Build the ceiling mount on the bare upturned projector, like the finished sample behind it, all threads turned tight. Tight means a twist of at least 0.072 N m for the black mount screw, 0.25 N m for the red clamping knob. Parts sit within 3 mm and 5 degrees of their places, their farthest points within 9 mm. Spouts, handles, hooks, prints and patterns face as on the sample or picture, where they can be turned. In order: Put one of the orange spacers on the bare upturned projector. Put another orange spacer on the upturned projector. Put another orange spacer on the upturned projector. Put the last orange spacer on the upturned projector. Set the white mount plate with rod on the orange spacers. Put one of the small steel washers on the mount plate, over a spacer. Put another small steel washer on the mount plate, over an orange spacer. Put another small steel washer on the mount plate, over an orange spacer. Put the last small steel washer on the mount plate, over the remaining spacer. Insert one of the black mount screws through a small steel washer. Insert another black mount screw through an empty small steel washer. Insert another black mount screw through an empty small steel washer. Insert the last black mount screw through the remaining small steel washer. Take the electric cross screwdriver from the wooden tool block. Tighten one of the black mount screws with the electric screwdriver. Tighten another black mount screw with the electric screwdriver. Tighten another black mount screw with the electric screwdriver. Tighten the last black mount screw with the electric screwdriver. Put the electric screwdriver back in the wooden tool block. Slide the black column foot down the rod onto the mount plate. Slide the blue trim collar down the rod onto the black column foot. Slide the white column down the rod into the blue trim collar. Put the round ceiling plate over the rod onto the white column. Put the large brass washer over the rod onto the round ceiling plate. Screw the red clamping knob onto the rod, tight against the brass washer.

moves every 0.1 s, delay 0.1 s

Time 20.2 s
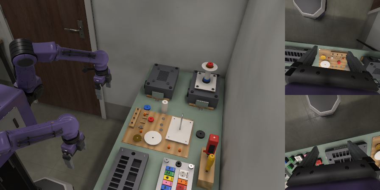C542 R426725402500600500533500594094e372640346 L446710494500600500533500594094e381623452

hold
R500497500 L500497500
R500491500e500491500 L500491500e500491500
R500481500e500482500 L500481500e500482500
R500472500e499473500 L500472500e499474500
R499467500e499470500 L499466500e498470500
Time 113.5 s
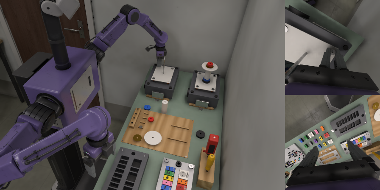C542 R463681367500600500555500584094e389652338 L527743608500600500498500600018e479632568

hold
hold
hold
hold
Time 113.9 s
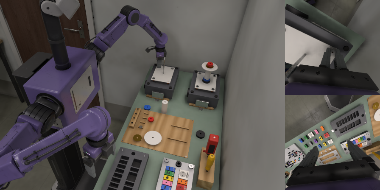C542 R463681367500600500555500584094e389652338 L527744608500600500498500600018e480633568

L500500500500500500511
hold
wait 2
L500493500
L500481499
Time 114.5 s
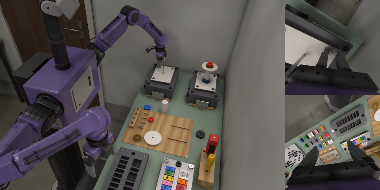C542 R463681367500600500555500584094e389652338 L527744608500600500498500600029e480633568

L498465497500501500500
L495449494500502500500
L486446484500503500500
L475455472500504500500
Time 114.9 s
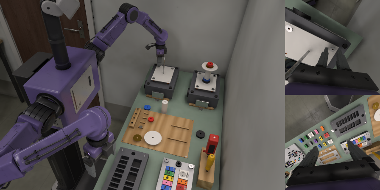C542 R463681367500600500555500584094e389652338 L527736608500600500498500600029e477628566

L467475458500504500500
L465495446500504501500
L468510438499504501503
L473518433499505501500
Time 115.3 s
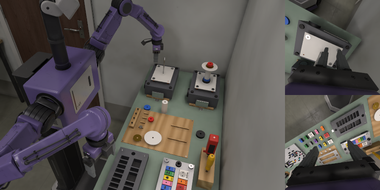C542 R463681367500600500555500584094e389652338 L519726597501600500502500600029e469615558

L478522431499505500500
L481523429500505500500
L483522429500505500500
L485522428500505501500
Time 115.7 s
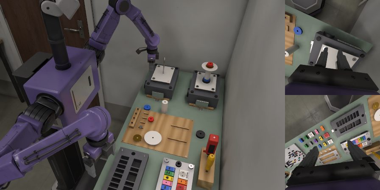C542 R463681367500600500555500584094e389652338 L512732577500600500507500600032e468610550

L487522428499505501500
L487522428499505501500
L488522428499505500500
L488522428499505500500
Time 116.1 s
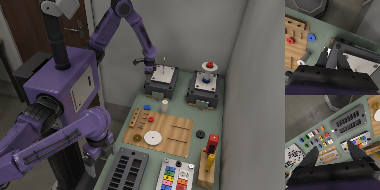C542 R463681367500600500555500584094e389652338 L507738555500600501513500599032e471609540

L488522428499505500500
L489522428499505500500
L489522427499505500500
L489523427499505500500
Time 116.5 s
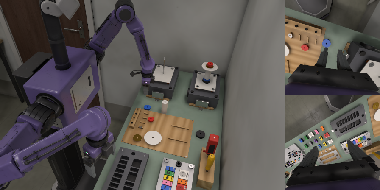C542 R463681367500600500555500584094e389652338 L504745533500600501518500598032e476611528

L489523427499505500500
L489522427499504500500
L489522427499504500500
L489522428499504500500
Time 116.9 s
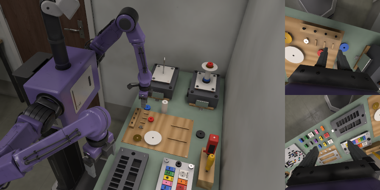C542 R463681367500600500555500584094e389652338 L500752512500600501523499597032e480616512

L490520434
L492517444499503500500
L494512459
hold
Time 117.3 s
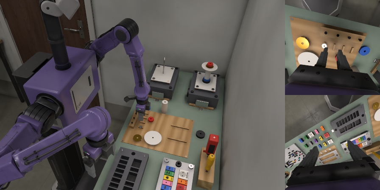C542 R463681367500600500555500584094e389652338 L497758491500600501526499596032e478622497

hold
hold
L500500499
hold
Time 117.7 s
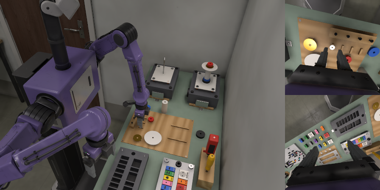C542 R463681367500600500555500584094e389652338 L496760486500600500527500596032e477624492

hold
hold
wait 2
L500508500
L500516500
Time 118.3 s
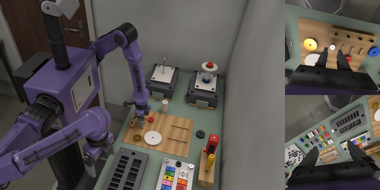C542 R463681367500600500555500584094e389652338 L496760485500600500527500596032e477623493

L500522500
L500524500
L500521500
L499516500
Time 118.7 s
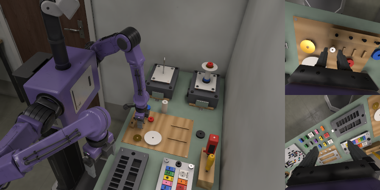C542 R463681367500600500555500584094e389652338 L496766485499600500527500596032e481628492

L499510500
hold
L500502500
hold
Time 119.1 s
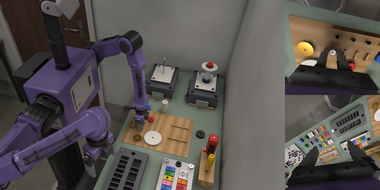C542 R463681367500600500555500584094e389652338 L496770485500600500527500596032e483632491

hold
L500500500500500500468
hold
hold
hold
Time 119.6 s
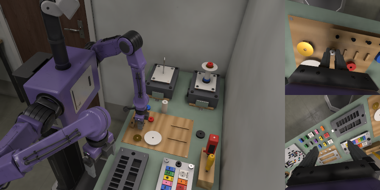C542 R463681367500600500555500584094e389652338 L496770485500600500527500596019e483632491

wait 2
L501487502
L503475506
L510462518500501500500
L517457531
L524460545500502500500
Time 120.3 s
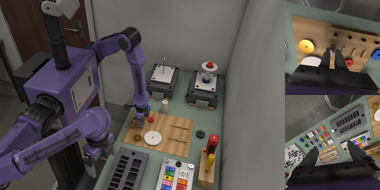C542 R463681367500600500555500584094e389652338 L497764487500600500527500596019e481627493

L529465554500502500500
L532472560500502500500e500481544
L534477562500502500500
L535481563501502500500
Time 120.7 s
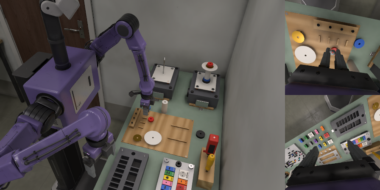C542 R463681367500600500555500584094e389652338 L505753501500600499529501596019e480618507

L535484563501503500500
L535485565
L535486565501502500500
L535487566501502500500
